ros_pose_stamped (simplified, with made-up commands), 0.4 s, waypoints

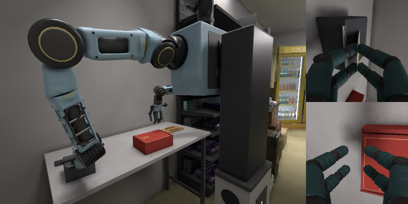R 497 -65 152, 26 0 -97, -97 2 -26, 24, tips 18 -21 131, 19 19 130, -19 19 130, -19 -20 130. L 349 451 105, 90 1 -44, 44 0 90, 0, tips 18 7 130, 19 -5 130, -19 -5 131, -19 7 131. Base. Camera -292 536 398, 80 -59 -11, -60 -80 -3
right_pose: {position: {x: 0.4969, y: -0.0645, z: 0.1517}, orientation: {x: -0.693, y: 0.709, z: -0.092, w: 0.092}}
right_gripper: {position: 0.0236}
right_thumb: {thumb_x: 0.0184, thumb_y: -0.0209, thumb_z: 0.1307}
right_index: {index_x: 0.0186, index_y: 0.0188, index_z: 0.1302}
right_middle: {middle_x: -0.0186, middle_y: 0.0190, middle_z: 0.1300}
right_ring: {ring_x: -0.0186, ring_y: -0.0201, ring_z: 0.1301}
left_pose: {position: {x: 0.3491, y: 0.4514, z: 0.1054}, orientation: {x: 0.598, y: 0.603, z: 0.375, w: 0.372}}
left_gripper: {position: 0.0000}
left_thumb: {thumb_x: 0.0184, thumb_y: 0.0065, thumb_z: 0.1299}
left_index: {index_x: 0.0186, index_y: -0.0047, index_z: 0.1299}
left_middle: {middle_x: -0.0186, middle_y: -0.0047, middle_z: 0.1306}
left_ring: {ring_x: -0.0186, ring_y: 0.0065, ring_z: 0.1309}
base: {forward: 0.0000, left: 0.0000, turn_left: 0.000}

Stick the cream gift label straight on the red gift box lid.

right_pose: {position: {x: 0.4966, y: -0.0646, z: 0.1519}, orientation: {x: -0.693, y: 0.709, z: -0.091, w: 0.092}}
right_gripper: {position: 0.0296}
right_thumb: {thumb_x: 0.0184, thumb_y: -0.0227, thumb_z: 0.1311}
right_index: {index_x: 0.0186, index_y: 0.0232, index_z: 0.1319}
right_middle: {middle_x: -0.0186, middle_y: 0.0225, middle_z: 0.1309}
right_ring: {ring_x: -0.0186, ring_y: -0.0226, ring_z: 0.1311}
left_pose: {position: {x: 0.3721, y: 0.3796, z: 0.1457}, orientation: {x: 0.626, y: 0.628, z: 0.327, w: 0.328}}
left_thumb: {thumb_x: 0.0184, thumb_y: -0.0035, thumb_z: 0.1248}
left_index: {index_x: 0.0186, index_y: 0.0113, index_z: 0.1207}
left_middle: {middle_x: -0.0186, middle_y: 0.0135, middle_z: 0.1202}
left_ring: {ring_x: -0.0186, ring_y: -0.0126, ring_z: 0.1204}
base: {forward: 0.0001, left: -0.0001, turn_left: 0.000}
